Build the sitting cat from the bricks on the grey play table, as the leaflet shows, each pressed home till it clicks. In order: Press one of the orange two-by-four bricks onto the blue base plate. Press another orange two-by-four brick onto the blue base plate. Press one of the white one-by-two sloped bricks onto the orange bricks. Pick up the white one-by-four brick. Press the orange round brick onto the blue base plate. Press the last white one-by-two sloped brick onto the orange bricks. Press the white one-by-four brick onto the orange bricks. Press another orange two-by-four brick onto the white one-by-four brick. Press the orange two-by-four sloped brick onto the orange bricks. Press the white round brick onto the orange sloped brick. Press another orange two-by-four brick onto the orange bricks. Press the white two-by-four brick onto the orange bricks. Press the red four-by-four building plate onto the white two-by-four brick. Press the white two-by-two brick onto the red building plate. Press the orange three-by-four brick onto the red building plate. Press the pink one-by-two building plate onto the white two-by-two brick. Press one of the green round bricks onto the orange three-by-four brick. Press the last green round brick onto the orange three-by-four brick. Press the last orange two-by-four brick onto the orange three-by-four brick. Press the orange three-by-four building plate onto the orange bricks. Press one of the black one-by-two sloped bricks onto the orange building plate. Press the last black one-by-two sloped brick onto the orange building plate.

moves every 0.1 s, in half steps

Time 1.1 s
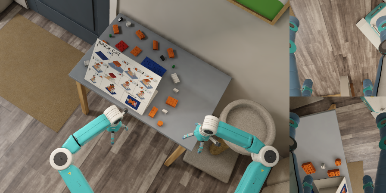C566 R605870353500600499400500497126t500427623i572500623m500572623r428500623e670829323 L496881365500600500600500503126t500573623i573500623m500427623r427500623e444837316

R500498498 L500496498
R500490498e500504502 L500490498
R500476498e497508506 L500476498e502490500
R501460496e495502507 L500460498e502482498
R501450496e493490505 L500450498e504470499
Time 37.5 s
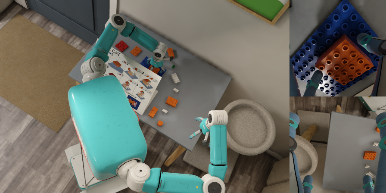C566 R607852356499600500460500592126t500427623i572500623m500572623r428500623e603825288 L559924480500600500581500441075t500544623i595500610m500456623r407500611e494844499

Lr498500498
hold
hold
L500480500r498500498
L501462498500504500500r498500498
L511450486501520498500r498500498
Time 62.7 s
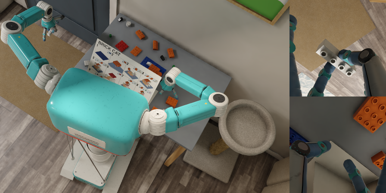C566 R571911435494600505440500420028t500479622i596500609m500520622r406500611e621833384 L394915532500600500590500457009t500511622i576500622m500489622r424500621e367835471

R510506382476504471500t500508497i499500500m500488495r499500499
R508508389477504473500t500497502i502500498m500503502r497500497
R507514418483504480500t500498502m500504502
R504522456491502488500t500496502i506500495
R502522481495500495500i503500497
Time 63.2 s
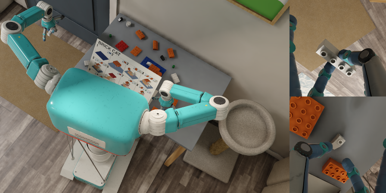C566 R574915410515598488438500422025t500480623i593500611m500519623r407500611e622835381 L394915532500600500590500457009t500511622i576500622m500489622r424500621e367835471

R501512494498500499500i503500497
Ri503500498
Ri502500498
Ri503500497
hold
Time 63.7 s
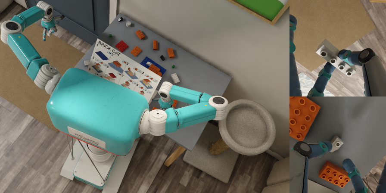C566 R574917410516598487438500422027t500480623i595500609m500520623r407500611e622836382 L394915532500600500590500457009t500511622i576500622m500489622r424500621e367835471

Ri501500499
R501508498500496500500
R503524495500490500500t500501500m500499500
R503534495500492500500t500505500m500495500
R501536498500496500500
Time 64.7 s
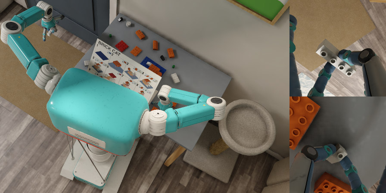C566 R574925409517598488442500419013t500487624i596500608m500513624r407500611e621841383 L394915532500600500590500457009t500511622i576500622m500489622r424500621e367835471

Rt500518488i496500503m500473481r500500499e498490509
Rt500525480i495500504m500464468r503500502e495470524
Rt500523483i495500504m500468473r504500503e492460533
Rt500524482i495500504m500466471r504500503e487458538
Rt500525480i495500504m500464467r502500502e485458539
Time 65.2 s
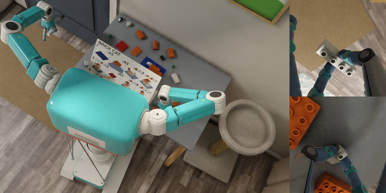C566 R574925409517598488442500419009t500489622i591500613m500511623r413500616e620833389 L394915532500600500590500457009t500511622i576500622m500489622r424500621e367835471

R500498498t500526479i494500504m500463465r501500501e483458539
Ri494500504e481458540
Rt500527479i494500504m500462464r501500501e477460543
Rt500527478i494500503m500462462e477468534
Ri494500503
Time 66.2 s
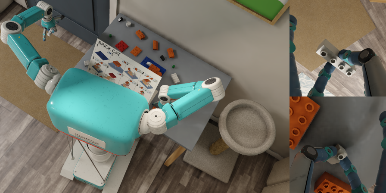C566 R574925409517598488442500419009t500490622i576500622m500511623r415500617e614822400 L394915532500600500590500457009t500511622i576500622m500489622r424500621e367835471

R500472498
R502442500
R502410501
R503388503
R503376503
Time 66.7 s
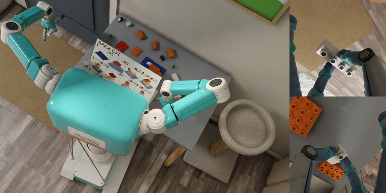C566 R575910409517598488442500419009t500490622i575500622m500511623r416500618e615807391 L394915532500600500590500457009t500511622i576500622m500489622r424500621e367835471

R503378503e495418435
R505386503e480412443
R505390503500500498500e476420442
R503382503e483444432
R506378509e492464432
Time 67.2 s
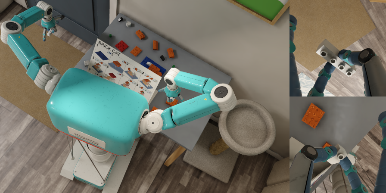C566 R576875411517598489442501419009t500490622i575500622m500511623r416500618e612787373 L394916532500600500590500457009t500511622i576500622m500489622r424500621e367835471

R519384520e492474449
R532410538
R551474564
R567530582498500499500
R572552592e497518571
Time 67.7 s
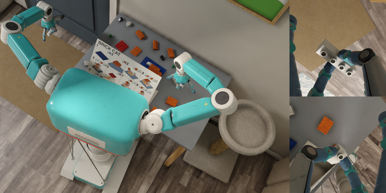C566 R586860424516598488442499418009t500490622i575500622m500511623r416500618e611785371 L394915532500600500590500457009t500511622i576500622m500489622r424500621e367835471

R561556592e492520578
R536560596e485526592
R503564596t500526479m500461461e476530605
R462566588e462530608
R426562576502502500500e453532604
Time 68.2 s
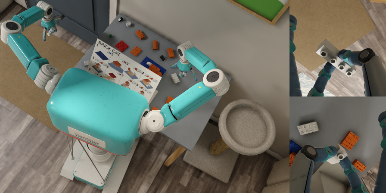C566 R591877450517598487442499419009t500489622i575500622m500511623r416500618e605791397 L394915532500600500590500457009t500511622i576500622m500489622r424500621e367835471

R407554566e444532598
R401550559e438534591
R401550557e433538582
R399552558e429548579
R399550558e423552572
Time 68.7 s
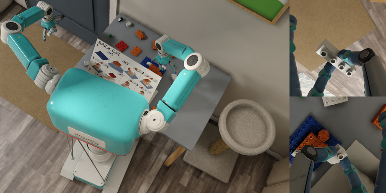C566 R568891466517598487441499419009t500489622i575500622m500511623r416500618e587802421 L394915532500600500590500457009t500511622i576500622m500489622r424500621e367835471

R402550555e421554563
R411556548e424560551
R429560538
R462562520
R487556505
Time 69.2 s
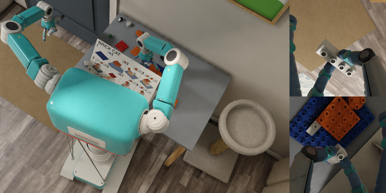C566 R545907479517598487441499419009t500489622i575500622m500511623r416500618e569819434 L394915532500600500590500457009t500511622i576500622m500489622r424500621e367835471

R498544500
R500530498
R501516498
hold
R500498498
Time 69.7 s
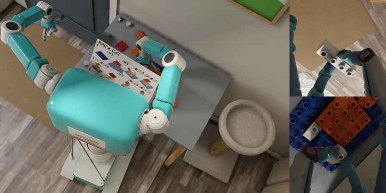C566 R544917479517598487441500419009t500489622i575500622m500511623r416500618e568825435 L394915532500600500590500457009t500511622i576500622m500489622r424500621e367835471

hold
hold
R498508499502502500500
R496520499e489514505
R498522499500502500500e490514502
R500516498
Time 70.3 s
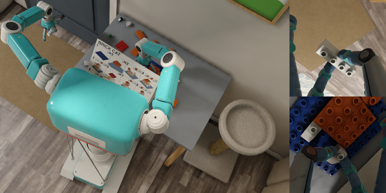C566 R544920479517598488440500420009t500489622i575500622m500511623r416500618e567827436 L394915532500600500590500457009t500511622i576500622m500489622r424500621e367835471

R500510498
R500506498
R500504498
R500506498
hold
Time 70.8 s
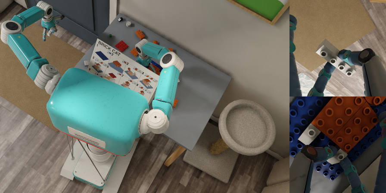C566 R544923479517598488440500420009t500490622i575500622m500511623r416500618e566829436 L394915532500600500590500457009t500511622i576500622m500489622r424500621e367835471

Rt500526480m500461460
hold
hold
R500506498
R500512498
R500514498
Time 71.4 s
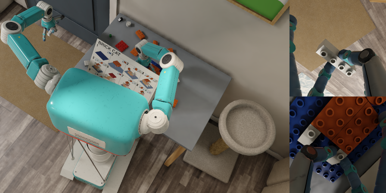C566 R544924479517598488440500420009t500489622i575500622m500511622r416500618e566830436 L394915532500600500590500457009t500511622i576500622m500489622r424500621e367835471

R500516498
hold
R500516498t500528477m500463464
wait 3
R499518496
R499520496
hold
R499520496
hold
Rt500526479m500462465
hold
hold
R499524496
R499526496
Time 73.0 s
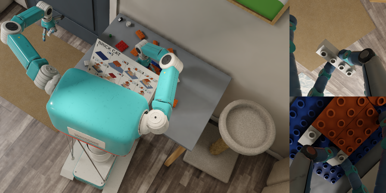C566 R544925479517598488440501420008t500490621i575500622m500512621r416500618e566831436 L394915532500600500590500457009t500511622i576500622m500489622r424500621e367835471

hold
R499526496
hold
hold
R499528496
R499530496
hold
R499530496
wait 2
R499516496t500514491i499500501m500477486 L510498498500492500500m500538460
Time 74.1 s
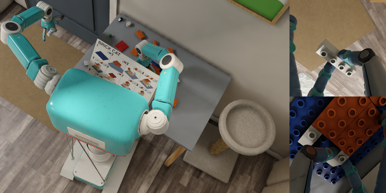C566 R544925479516598489440501420009t500490621i578500621m500512621r416500618e566831436 L394915531500600500591500458009t500511622i576500622m500489622r424500621e367835471

R499502496t500499500i499500500m500499500 L523498492500482500500
R499500496t500499500m500501500 L543494483500468498500
R499500496t500498500m500502500 L561490473500452498500
Rt500497500m500503500 L572488466500442498500
R499496496i501500500 L576490465498440499500
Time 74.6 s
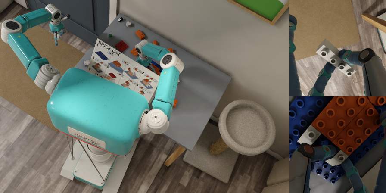C566 R544925479516598488440500420016t500486621i577500621m500516622r416500618e567831436 L409914525501600500600499497009t500511622i576500622m500489622r424500621e367834471

R500484498m500502500e496486501 L574490466498442499500
R500466498e500472500 L567490469500446498500
R503438497t500499500i503500499m500501500r498500498e511452495 L546492477500460498500
R514422490500504502500t500497501i510500494m500502500r495500496e528440487 L529496485500476498500e505506503
R545438475503514505500t500496502i513500492m500502501r490500493e559440473 L515496492500488500500e508498506
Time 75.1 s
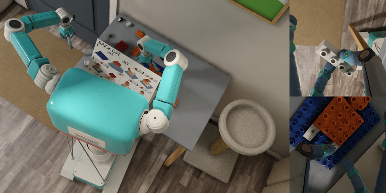C566 R546911478515598488438500422021t500484622i583500618m500518622r416500618e570820434 L423912520503600500594497534009t500511622i576500622m500489622r424500621e371834474

R575474455506524509500t500496502i511500493m500502501r490500492e585456459
R592496445509530510500i509500493m500502501r492500494e594468448
R595500444511532510500i506500495e591476443
R593502442510530508500t500499500i505500496e584482438
R593502442510530508500r497500497e577484434
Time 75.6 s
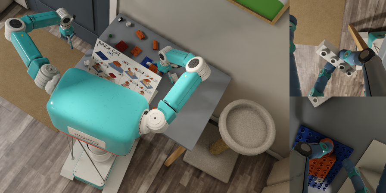C566 R569911465505600494420500440026t500481623i595500610m500520623r408500612e594811420 L423912519502600500594498534009t500511622i576500622m500489622r424500621e371834474

R586502448510528508500r497500497e566486434
R573504453508524506500r497500497e561500436
R550512467505516503500e544516454
R525518484502508501500r494500495e523520478
R509510496e509514494
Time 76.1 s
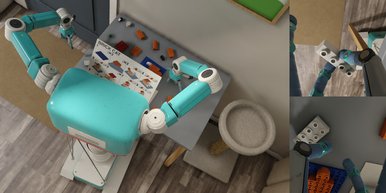C566 R586914455500600500410500456026t500480623i596500609m500520623r407500612e608812406 L423912519502600500594498534009t500511622i576500622m500489622r424500621e371834474

R502502500r497500497
Rr498500498
hold
Rr497500497 B500500499
B499500495
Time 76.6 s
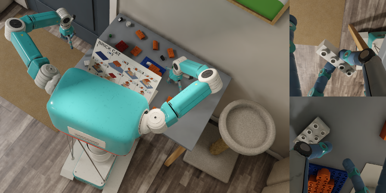C566 R586914455500600500410500456026t500480623i596500609m500520623r405500610e608813406 L423912519502600500594498534009t500511622i576500622m500489622r424500621e371834474

B498500486
B497500476
R499496496 L501496498 B496499466
B495498458
R501498497 B494497449
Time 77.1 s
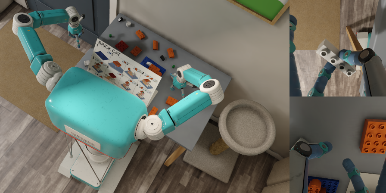C566 R592914441500600500406500466026t500480623i596500609m500520623r405500610e608812392 L437912523502600500597498523009t500511622i576500622m500489622r424500621e379834483

L503498501 B492496441
B491494434
B491492426
R501498497 B491490419
B490488413
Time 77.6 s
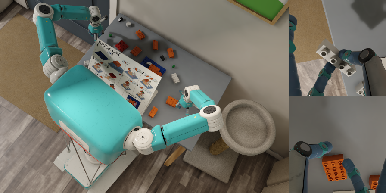C566 R599914414500600500401500486026t500480623i596500609m500520623r405500610e605812360 L465912526502600499600498503009t500511622i576500622m500489622r424500621e402834499

L501498497 B490486409
B490483407
B491481404
L500498500 B492479401
B493476403
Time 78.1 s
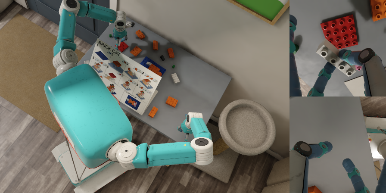C566 R600914372500600500401500516026t500480623i596500609m500520623r405500610e591812323 L506912520502600499596498473009t500511622i576500622m500489622r424500621e434834513

B494474406
B495471412
B496469421
B498466433
L497498501 B498464445
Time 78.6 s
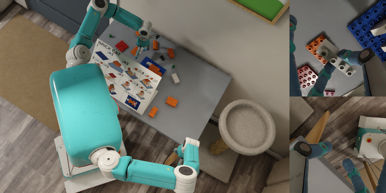C566 R593914339500600500409500542026t500480623i596500609m500520623r405500610e570812293 L541912505502600498586498449009t500511622i576500622m500489622r424500621e470834518

B499462462
R498496504 L494498504m500538462 B499461469
B500459482
R501498503 L497498503
hold
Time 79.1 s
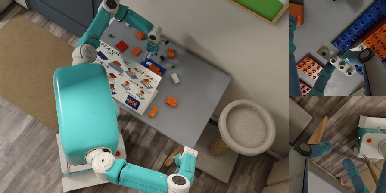C566 R590914330500600500413500549026t500480623i596500609m500520623r405500610e562812284 L551912500501600498581498442009t500511622i576500622m500489622r424500621e484834518

hold
hold
hold
hold
hold
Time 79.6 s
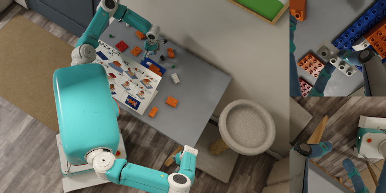C566 R590914331500600500412500548026t500480623i596500609m500520623r405500610e563812285 L549912501502600498582498443009t500511622i576500622m500489622r424500621e482834518

L498498499
hold
hold
L497498481 B500500500
L497502460
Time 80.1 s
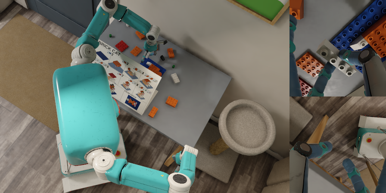C566 R591914331500600500412500548026t500480623i596500609m500520623r405500610e563813285 L549913498502600498582498443009t500511622i576500622m500489622r424500621e482834518

L496506429500502500500
L495510416
L497518432
L497522464
L496516488
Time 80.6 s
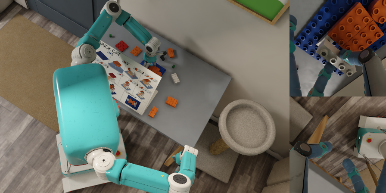C566 R591914331500600500412500548026t500480623i596500609m500520623r405500610e563813285 L548918483501600499582498442009t500511622i575500622m500489622r424500621e488838516

L499506497
hold
hold
hold
L497500501502502501500
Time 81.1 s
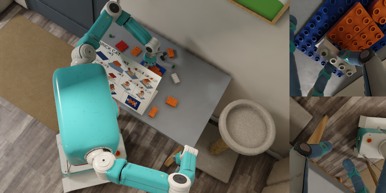C566 R591914331500600500412500548026t500480623i596500609m500520623r405500610e563813285 L548918483501600498582498442009t500511622i576500622m500489622r424500621e488839515

L497500501504504501500
L498502499
L498502499
L498504499
L498506499
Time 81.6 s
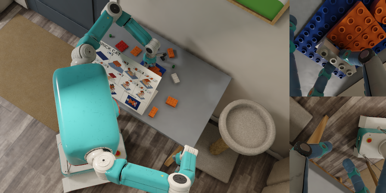C566 R591914331500600500412500548026t500480623i596500609m500520623r405500610e563813285 L548920483501600500581499441009t500511622i576500622m500489622r424500621e489839515

hold
hold
L498506499
L498512499
L498514499
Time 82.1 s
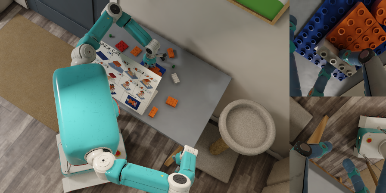C566 R590914331500600500412500548026t500480623i596500609m500520623r405500610e563813285 L548921483501600500581499441009t500511622i576500622m500489622r424500621e489840515

L498514499
L497514501499500502500
L497514501
hold
Lt500473478m500537465
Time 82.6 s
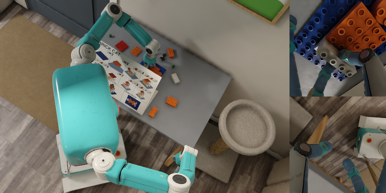C566 R590914331500600500412500548026t500480623i596500609m500520623r405500610e563813285 L548921483501600500581499441008t500511622i576500622m500489621r424500621e489840515

hold
hold
L497508501t500485491m500523485
L497502501t500501500m500501500
L497502501t500502500m500499500
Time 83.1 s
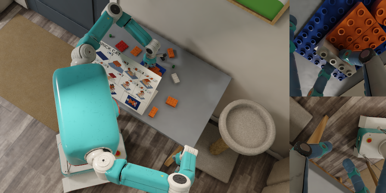C566 R591914331500600500412500548026t500480623i596500609m500520623r405500610e563813285 L548921483500600500581500441011t500512622i576500622m500487622r424500621e489840515

L497500501t500503500m500498500
Lt500503500m500498499
L498494499t500505501i506500497m500495500r494500497
L498480499t500507502i512500494m500495501r489500494
L500462500t500507502i514500491r485500491
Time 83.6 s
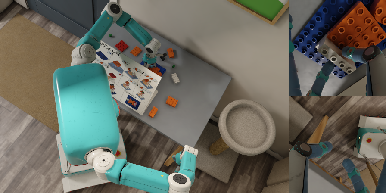C566 R591914331500600500412500548026t500480623i596500609m500520623r405500610e563813285 L548919484500600500581500441023t500519623i584500618m500482622r418500618e489839515

L508440507501506498500t500503501i514500491m500497501
L523428518503514497500t500504500m500495500r492500495
L549452534507528494500t500511500i508500494m500487500r494500496
L571488550507540492500t500519500m500479500r495500496
L580504558508548490500t500520500i503500497m500479500
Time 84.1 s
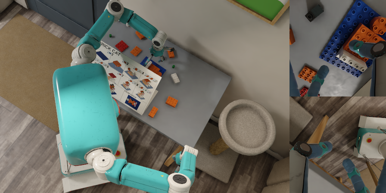C566 R591914331500600500412500548026t500480623i596500609m500520623r405500610e563812285 L561908493505600504564499423054t500534623i595500610m500467623r406500610e491835514

L582508558509548488500i502500498m500485500r498500498
L580510558509548488500
L578512559507548488500
L575516555505546487500
L564518549504540489500
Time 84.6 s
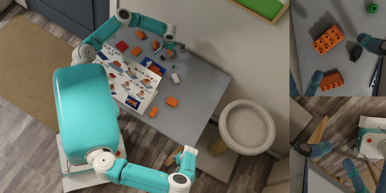C566 R591914331500600500412500548026t500480623i596500609m500520623r405500610e563812285 L583913508517598504525500403074t500544623i596500609m500457623r404500609e502841507

L541522531504526491500
L518522514502512494500
L505516504
hold
L498500499
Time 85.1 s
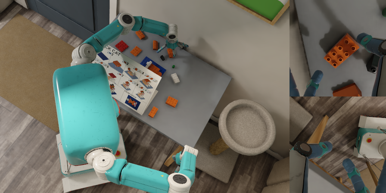C566 R591914331500600500412500548026t500480623i596500609m500520623r405500610e563812285 L587917511521598504516500401074t500544623i596500609m500456623r404500609e507846503

hold
hold
hold
L496514500500494500500
L492530503500490500500t500496500m500504500
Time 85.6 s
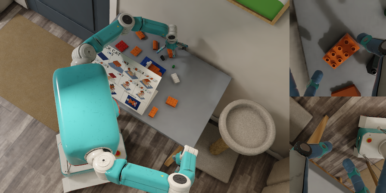C566 R591914331500600500412500548026t500480623i596500609m500520623r405500610e563812285 L587918512521598504518500402074t500544623i596500609m500456623r404500609e507846503

L494538504498492499500t500488500m500512500
L497534501t500491499i499500501m500513498r501500501
L498518499t500498500i501500500m500502500r499500500
L498504499t500494499m500508499
Lt500491498i498500502m500511498r503500502
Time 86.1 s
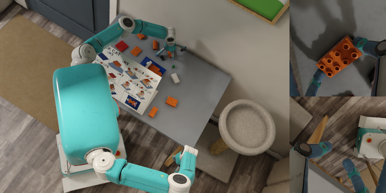C566 R591914331500600500412500548026t500480623i596500609m500520623r405500610e563813285 L587926512521598504521499402060t500536623i596500609m500463623r404500609e507850501

Lt500490498m500513497
L498494499t500490498i498500502m500514497r502500502
L498480499i498500502m500516496
L493460495500504500500t500489497m500517496r499500499
L473448476500518500500t500488496i498500502m500518495
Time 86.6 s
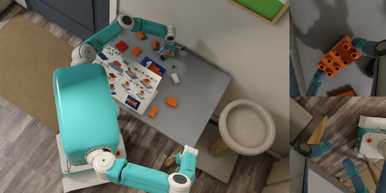C566 R591914331500600500412500548026t500480623i596500609m500520623r405500610e563813285 L585920511521598503518500402059t500536623i593500612m500464623r408500613e506848503

L449448454500536500500t500486496m500519495e447454548
L430460438500548500500m500521494r502500502
L421470428500554500500t500485496i499500501m500522494r504500503
L420476425500556500500t500484496m500524493
L421476423500558500500t500483495i499500501m500525492r501500501
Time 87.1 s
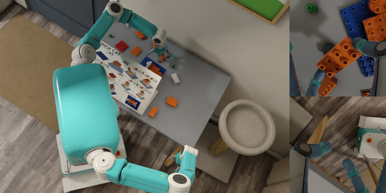C566 R591914331500600500412500548026t500480623i596500609m500520623r405500610e563813285 L566912493521598495472501404058t500535623i591500613m500464623r412500615e490838514

L424478427497556501500t500482494m500526491r501500501
L430484433497550501500
L451500455500534500500t500480493i499500501m500528490r500500499
L475516477500518500500t500479493i498500501m500529489
L490516492t500479492m500531488r500500499
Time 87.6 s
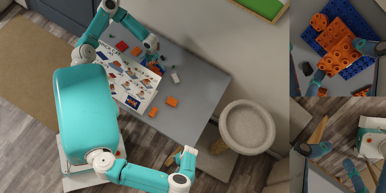C566 R591914331500600500412500548026t500480623i596500609m500520623r405500610e563813285 L553912480517598488442500419058t500535623i589500615m500464623r414500616e483835518

L497506497
Lt500477491i496500503m500533486r498500499
Lt500476491i494500504m500534485
Lm500535485
Lt500475490i498500501m500536484r499500499
